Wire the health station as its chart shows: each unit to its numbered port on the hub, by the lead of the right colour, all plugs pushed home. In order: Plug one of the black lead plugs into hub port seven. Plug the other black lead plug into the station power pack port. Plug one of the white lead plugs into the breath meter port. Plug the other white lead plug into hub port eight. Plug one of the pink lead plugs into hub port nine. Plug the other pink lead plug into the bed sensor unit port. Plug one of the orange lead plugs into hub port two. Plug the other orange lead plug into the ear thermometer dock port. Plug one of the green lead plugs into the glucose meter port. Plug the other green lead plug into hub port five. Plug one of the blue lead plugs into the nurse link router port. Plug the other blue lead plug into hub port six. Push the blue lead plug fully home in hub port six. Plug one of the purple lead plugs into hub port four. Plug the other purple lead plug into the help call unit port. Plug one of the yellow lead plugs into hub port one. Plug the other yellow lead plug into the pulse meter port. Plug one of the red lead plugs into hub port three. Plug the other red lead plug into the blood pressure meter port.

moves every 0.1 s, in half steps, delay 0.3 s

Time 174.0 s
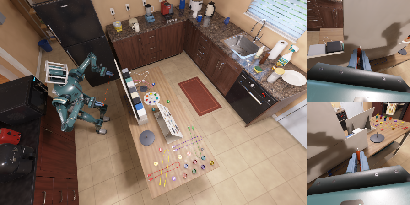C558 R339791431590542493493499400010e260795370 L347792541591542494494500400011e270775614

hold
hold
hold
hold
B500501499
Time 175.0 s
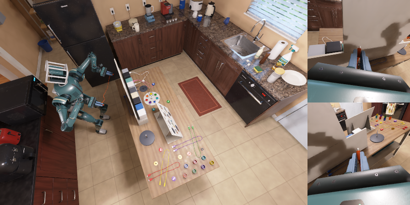C558 R338792431590542492492499400010e258795371 L347792540590542493492500400011e271775614

B491518475
B490521471
B489524467
B488526463
B487528460
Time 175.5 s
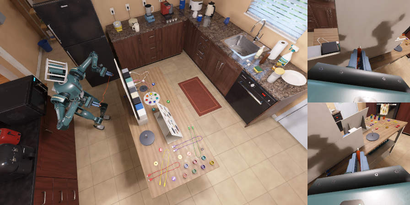C558 R328792429589542484483499401010e244795377 L347792537590542485484500401011e278775618

B486531457
L500500500 B485533454
B484534452
B484535451
B483537448
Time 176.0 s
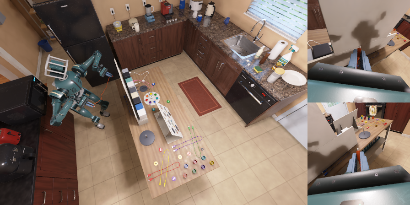C558 R311792428586542470467499405010e219795390 L346792532586542471468500405011e291775623

B483538447
B483539446
B482539445
B482539445
B482539445
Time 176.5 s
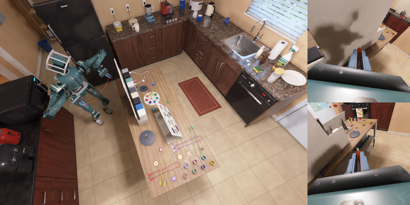C558 R288792431578542454449499414010e191795413 L344792526579542455450500413011e308775626

B483539446
B483539446
B483538447
B483537448
B484535451
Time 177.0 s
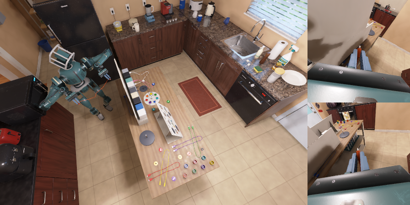C558 R266792439566542438432499426010e167795442 L341792520567542439433500426011e327775625

B484534452
B485532455
B486530458
B487528461
B488526464
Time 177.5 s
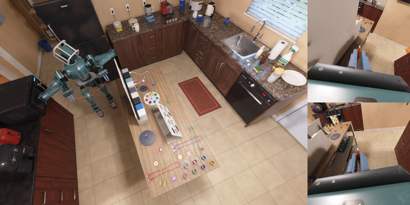C558 R248791451554542427420499441010e151795471 L337792516554542427420500440011e343775622

B489523468
B491520472
B492517475
B493514479
B494511484
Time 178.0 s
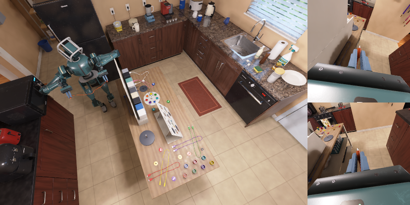C558 R237791460543542420412499452011e144795494 L334792513544542421413500451011e354775617

B496508488
B497506492
hold
B497502496
B491506488
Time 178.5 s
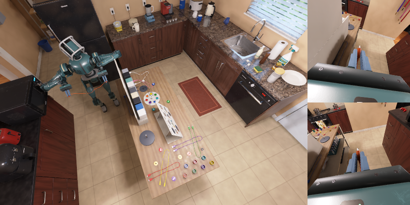C558 R233792465539542418410499457011e141795504 L332792512539542418410500457011e358775615

B484511478
B477516469
B470521460
B465525453
B460529445
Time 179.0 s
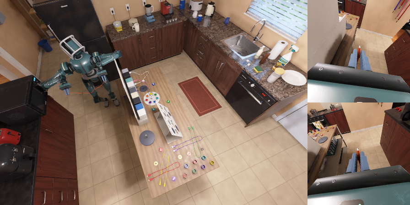C558 R225792472533542416407499463011e136795517 L327792513534542416407500462011e360775614

B456532439
B453535434
B450537430
B448539427
B447540426
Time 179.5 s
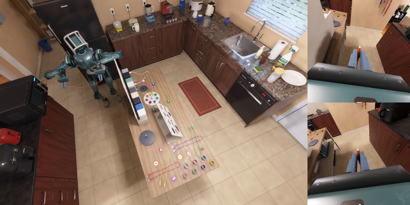C558 R202792503514542411401499484011e125795566 L311792521515542411401500483011e364775612

B446541425
B448539426
B448539427
B451537431
B453535435
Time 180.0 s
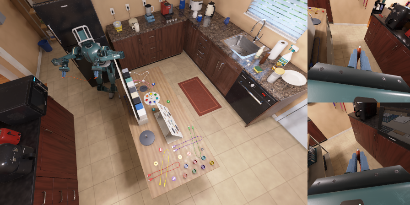C558 R184791550488542410401499513011e128795632 L293792536489542410401500512011e370775608

B456532439
B461528446
B467524453
B472520462
B478515470
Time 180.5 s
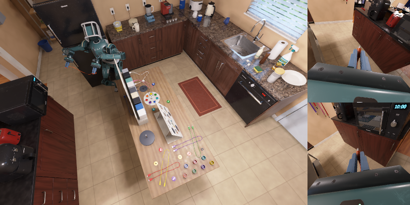C558 R179791592467542416407499536011e145795686 L281791552468542415407500536011e374775604

B484510478
B491506488
hold
B498502499
B495504498
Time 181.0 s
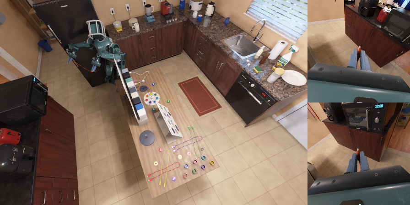C558 R180791610458542420411499546011e156795707 L278791560459542419411500545011e375775601

B490507497
B486510497
B483513496
B481515494
B478517493
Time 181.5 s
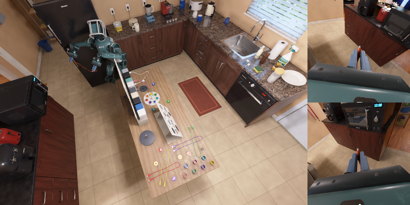C558 R183792613457542420412499547011e160795710 L281792562458542419411500546011e379775603

B474520492
B471523492
B469525491
B467526490
B464528490
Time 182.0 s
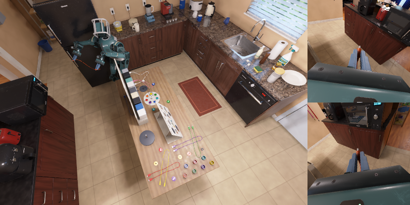C558 R196792623455542421413499549011e176795720 L292792569456542421413500548011e391775607

B462530489
B459532488
B457534488
B455535488
B455535487
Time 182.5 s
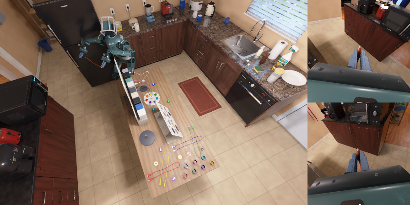C558 R217792637452542423415499553011e200795735 L310792579453542423415500552011e411775613

B453537486
B452539486
B451539486
B450539486
B450539485
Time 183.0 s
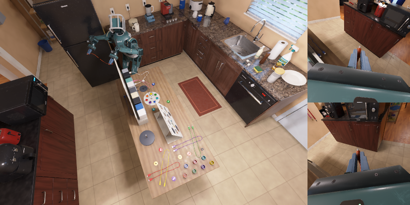C558 R244792654448542426418499557011e232795753 L334792592449542425417500556011e436775620

B450540485
B450540485
B450540486
B451539486
B451539486
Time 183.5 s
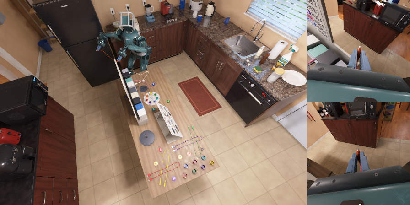C558 R274792671444542429421499561011e268795770 L361792604445542428421500561011e464775626

B452538486
B453537486
B454536487
B455535487
B458533488
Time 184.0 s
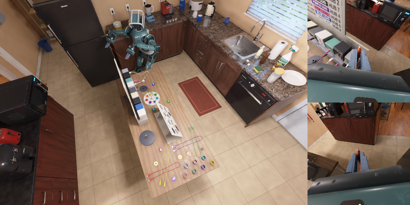C558 R304791686440542432425499566011e303795785 L387792614441542431424500565011e491775631

B460531489
B462530489
B464528489
B466527490
B470524492
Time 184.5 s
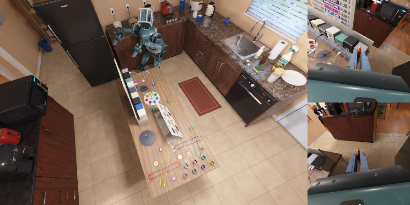C558 R330791697437542435428499569011e333795796 L409792621438542434427500569011e515775633

B473522492
B475519493
B478517494
B481514495
B485512495
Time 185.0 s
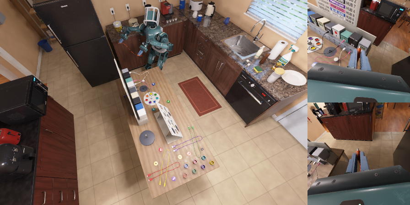C558 R349791704435542437430499571011e356795803 L426792626436542436430500571011e531775634

B488509496
B491507497
B494504499
hold
B499502497
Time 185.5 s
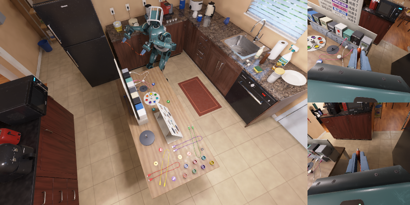C558 R358791707434542438431499573011e367795806 L434792628435542437431500572011e539775635

B497505492
B493509486
B490512480
B488515475
B486518470
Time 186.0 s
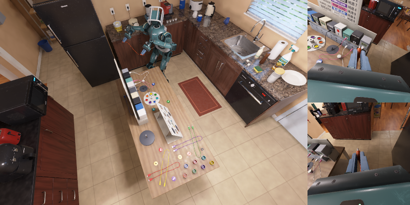C558 R360792710433542439433499574011e371795809 L433792629433542439432500574011e540775633

B484521465
B481524460
B479527455
B478530451
B477532448
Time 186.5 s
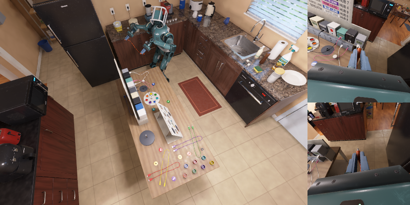C558 R368792724426542448443499582011e391795821 L431792635426542447442500582011e537775626

B475533445
B474535442
B473537439
B472539437
B471539435
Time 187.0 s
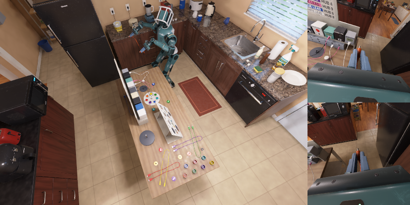C558 R386792746417542465461499592011e428795836 L429792645417542464460500592011e531775615

B471540435
B471540434
B471540434
B471540435
B471539436
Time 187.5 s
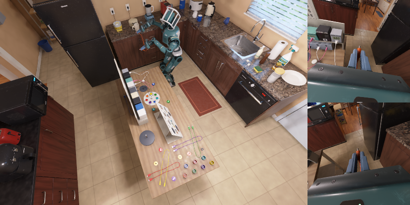C558 R412792766410542486485499599011e476795842 L429792657410542485484500599011e520775603

B472538437
B473537440
B474535443
B476533445
B477531449
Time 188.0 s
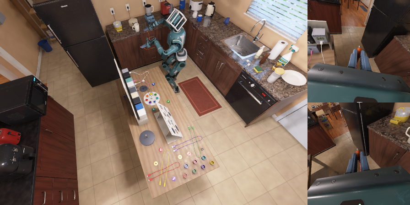C558 R442791779410542509509499600011e523795837 L432792669410542508509500600011e507775594

B478529453
B480526456
B482523461
B484520466
B487517471
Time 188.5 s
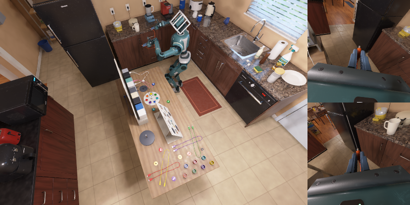C558 R468791783413542526528499596011e558795825 L437792678413542525528500596011e496775590

B489514476
B492511482
B494508487
B497504493
hold
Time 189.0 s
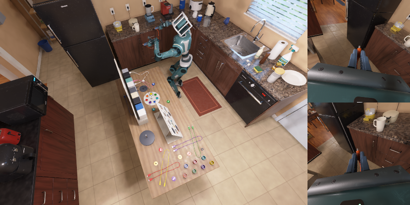C558 R481791784416542535538499592011e575795816 L440792682416542534538500593011e489775588

hold
hold
hold
hold
hold
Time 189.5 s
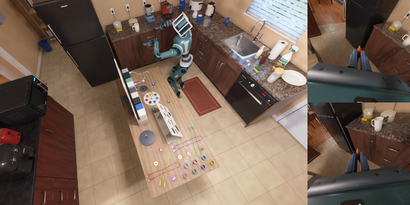C558 R483792784417542536539499592011e577795815 L440792683416542535539500592011e488775588

hold
B499501501
B498504502
B497507503
B495510504
B494514506
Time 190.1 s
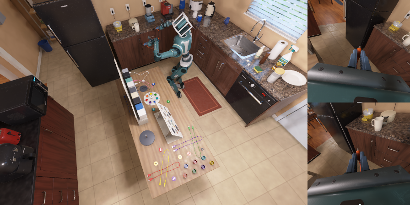C558 R483792783417542536539499592011e577795814 L440792682416542535539500592011e489775587

B492517508
B491519509
B490521510
B488524511
B487527512
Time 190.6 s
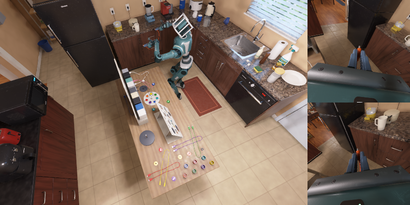C558 R481792773416542534537499593011e574795805 L440792671416542533536500593011e491775576

B486528513
B485530514
B485532515
B484534516
B483535517
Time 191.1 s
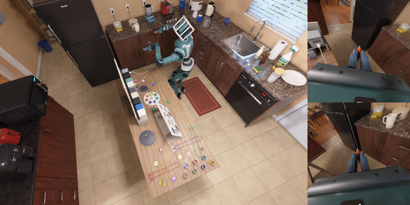C558 R478792752415542530533499594011e569795788 L442792648414542529532500595011e498775555

B482536517
B482537517
B481538517
B481538517
B482538518
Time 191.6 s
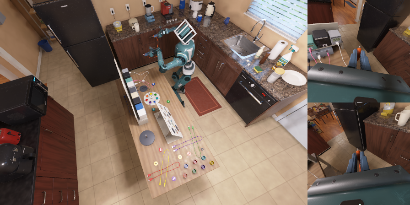C558 R475792724413542524527499596011e564795765 L446792618412542524526500597011e508775528

B482538518
B482537517
B482537517
B482537517
B483535516
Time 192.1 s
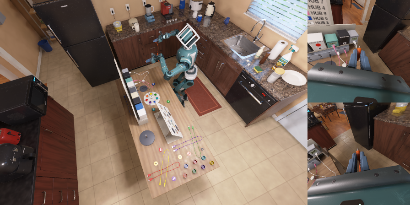C558 R474792693411542519520499598011e560795740 L452792585411542518519500598011e520775500

B483534516
B484532515
B485530514
B486528513
B487527512
